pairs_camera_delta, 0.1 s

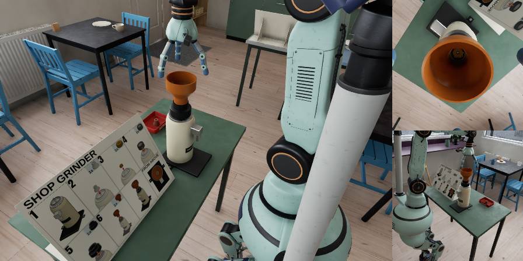R -47 -206 746, -5 76 64, -95 -23 20, 142, tips 0 -82 146, 69 40 147, -70 40 147. Base. Camera 742, 6 -76 -64

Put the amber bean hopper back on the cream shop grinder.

position x=+20 y=-3 z=-25 rotation rx=-0.1 ry=+0.0 rz=-0.1 thumb thumb_x=+0 thumb_y=-1 thumb_z=+0 index index_x=+2 index_y=+2 index_z=+0 middle middle_x=-1 middle_y=+1 middle_z=+0
